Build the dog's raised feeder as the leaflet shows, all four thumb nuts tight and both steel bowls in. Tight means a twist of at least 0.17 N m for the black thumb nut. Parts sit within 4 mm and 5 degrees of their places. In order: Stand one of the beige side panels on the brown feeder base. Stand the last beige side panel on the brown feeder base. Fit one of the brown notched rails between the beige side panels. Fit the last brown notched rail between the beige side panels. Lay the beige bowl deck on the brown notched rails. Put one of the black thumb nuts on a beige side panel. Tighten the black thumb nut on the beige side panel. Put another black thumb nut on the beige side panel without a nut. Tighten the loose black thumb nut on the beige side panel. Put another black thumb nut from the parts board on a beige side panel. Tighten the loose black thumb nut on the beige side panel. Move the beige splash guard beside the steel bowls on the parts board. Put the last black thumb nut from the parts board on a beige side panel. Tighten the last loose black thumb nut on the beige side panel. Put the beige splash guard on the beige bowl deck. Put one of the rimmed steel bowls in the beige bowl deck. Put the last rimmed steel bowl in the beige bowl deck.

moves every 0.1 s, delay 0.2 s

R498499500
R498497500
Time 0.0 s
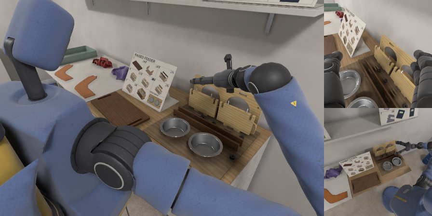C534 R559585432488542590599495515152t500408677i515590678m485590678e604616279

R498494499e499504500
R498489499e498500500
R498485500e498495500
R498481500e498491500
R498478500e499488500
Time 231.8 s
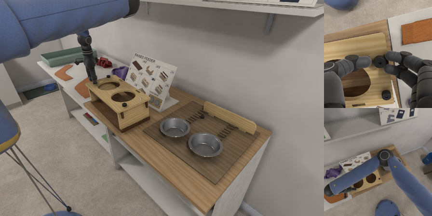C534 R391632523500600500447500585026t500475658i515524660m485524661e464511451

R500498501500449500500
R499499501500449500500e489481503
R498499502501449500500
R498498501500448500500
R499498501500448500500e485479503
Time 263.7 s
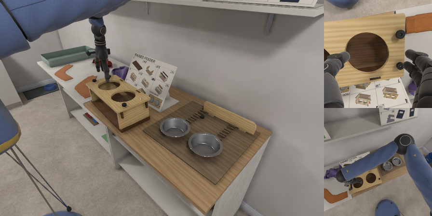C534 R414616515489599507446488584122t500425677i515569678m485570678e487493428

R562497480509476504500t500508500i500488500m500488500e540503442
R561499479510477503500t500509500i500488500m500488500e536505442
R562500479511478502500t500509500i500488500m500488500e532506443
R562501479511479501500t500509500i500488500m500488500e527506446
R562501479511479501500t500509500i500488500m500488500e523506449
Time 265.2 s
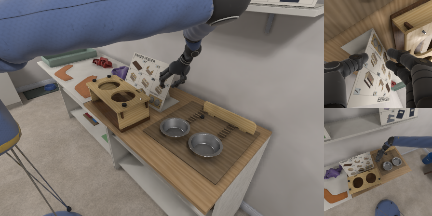C534 R514618483459585535410470468037t500468677i515528678m485528678e527503350

R560504480516484494500i500502500e503518489
R560505479515486494500i500501500m500501500e502518495
R562504479513488495500e502512504
R561504479509492496500
R560503480505496497500e498516523
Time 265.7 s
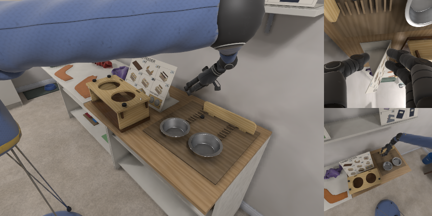C534 R547621472455577545423491437036t500470677i515528678m485528678e529511341

R561502481
R560503481
R556503483500500499500
R552502484
R541511488
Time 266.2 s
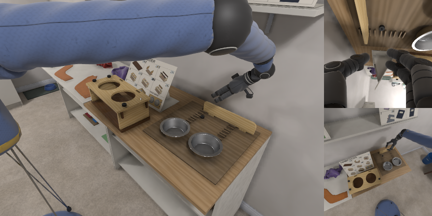C534 R581623462453574548428500430036t500470677i515528678m485529678e528516352

R529523495e486557546
R516531500e486561537
R502529504e488549524
R493520505e491533514
R492508503e494521509
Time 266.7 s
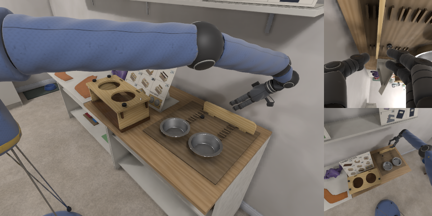C534 R602632457453574548429500430036t500470677i515528678m485529678e523535373

R495500500e495517508
Re495516509
hold
hold
hold
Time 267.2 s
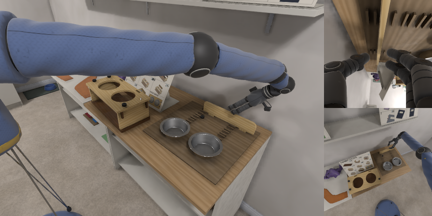C534 R601638458454575548429501430036t500470677i515528678m485529678e522539374

hold
hold
R495496499
R494495498
hold
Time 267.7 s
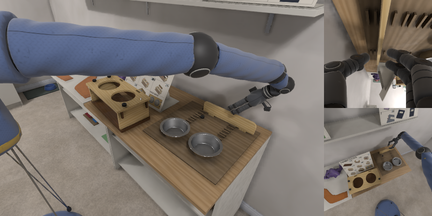C534 R601638458454575548429501430036t500470677i515528678m485529678e522539374

hold
hold
R494508501
R491519503
R489526505
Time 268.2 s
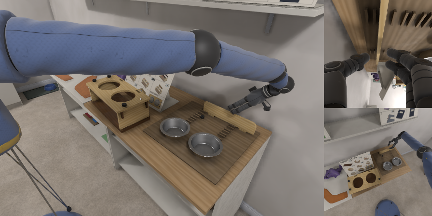C534 R600638458454575548429501430036t500470677i515528678m485529678e523537373

R490525505
R490522505
R491516503500501500500
R493507502
hold
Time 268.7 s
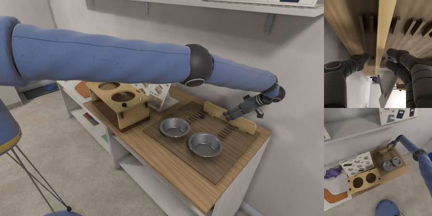C534 R597652461453575548429500430036t500470677i515528678m485529678e521548376

hold
Rt500504500i500496500m500496500
Rt500505500m500495500
Rt500505500i500495500m500495500
Rt500505500i500495500m500495500
Rt500505500i500495500m500495500
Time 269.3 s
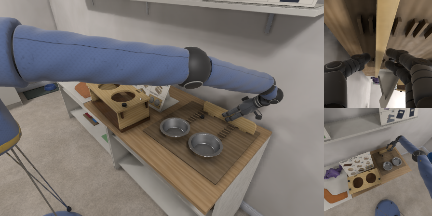C534 R596653461454574548428500430031t500473677i515526678m485526678e520550377

Rt500505500i500495500m500495500
R496497498t500505500i500495500m500495500
Rt500505500i500495500m500495500
Rt500505500i500495500m500495500
Rt500505500i500495500m500495500
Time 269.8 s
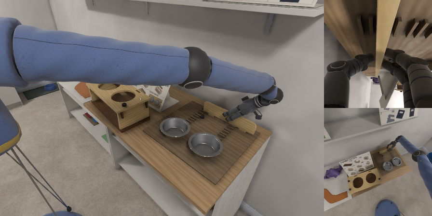C534 R596653461454575548428500430016t500480677i515519678m485519678e520550377

Rt500505500i500495500m500495500
Rt500501500i500499500m500499500
Rt500509496i500494497m500493497
Rt500518491i500487494m500486494
Rt500525487i500481492m500481491
Ri500482492
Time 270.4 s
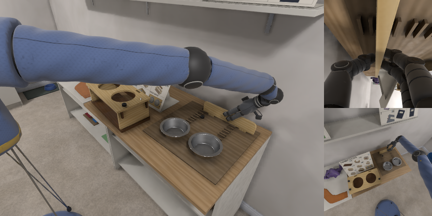C534 R596653461454574548428500430006t500485677i515514678m485514678e520550377

Ri500482492m500481491
hold
hold
R497492500
R497487501
R496482501
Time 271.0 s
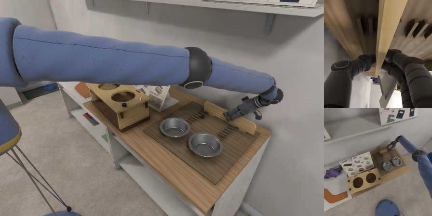C534 R596653461454575548428500430004t500487676i515513678m485513678e520550377

R496477499500499500500
R497469498
R497465499
R497468499
R497475499
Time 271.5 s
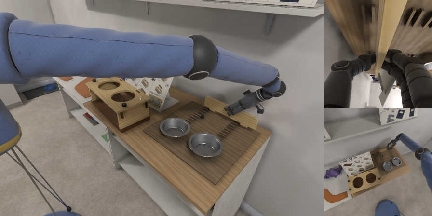C534 R596643462453574548429500430004t500487676i515513678m485513678e522541375

R497485499
hold
hold
hold
hold
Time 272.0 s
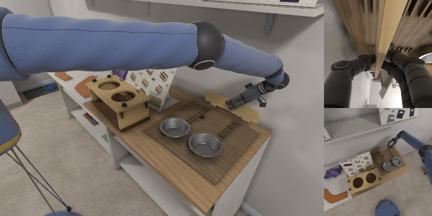C534 R596635462453575547429500430004t500487676i515513678m485513678e524532371

R486497494
R472498487499500500500
R459499479e511482455
R449499475499500501500e510486446
R444500472e506491441
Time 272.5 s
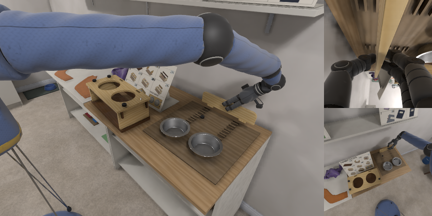C534 R589636459453575547429500430004t500487676i515513678m485513678e526527363

R443500473498499501500e504496447
R447502476e501498456
R455505480499499502500
R472513487
R487521494
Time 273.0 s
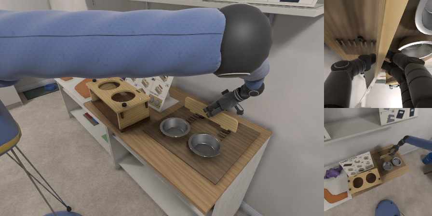C534 R562637446453576546429498430004t500487676i515513678m485513678e530520331

R496524499
R499520500
R499511498
hold
hold
